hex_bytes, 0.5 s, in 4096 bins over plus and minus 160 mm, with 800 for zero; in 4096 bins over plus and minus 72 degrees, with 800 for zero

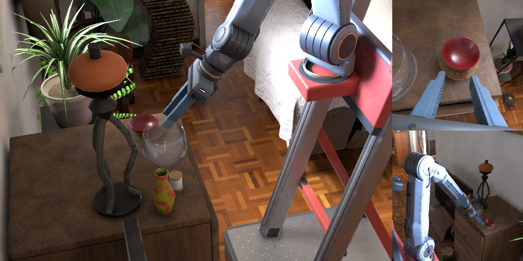R -113 970 1378, -62 79 -1, 2 2 100, 44. Camera 1014, -3 59 81, 100 4 0

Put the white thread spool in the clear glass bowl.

A816284AC9F88F674F98D
